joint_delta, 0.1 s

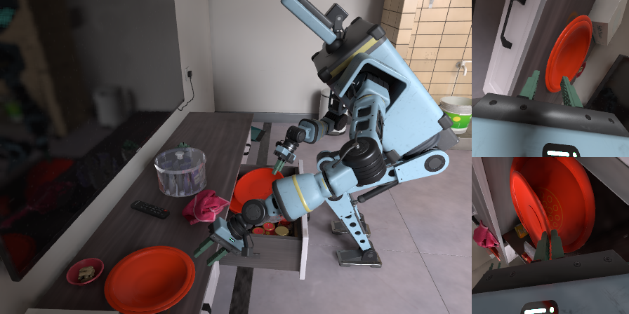R joints 37 19 -44 114 8 -57 -88, 412 -21 395, 44 46 -77, -54 -55 -64, 6. L joints 70 75 -54 75 -134 18 135, 604 653 493, 71 22 -67, 63 20 75, 43. Torso joints 142. Base. Camera 404 1343 1182, 13 -88 -46, -99 -13 -3

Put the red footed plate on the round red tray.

R513495499470508519495495 L500500500500499501500500 B500500500
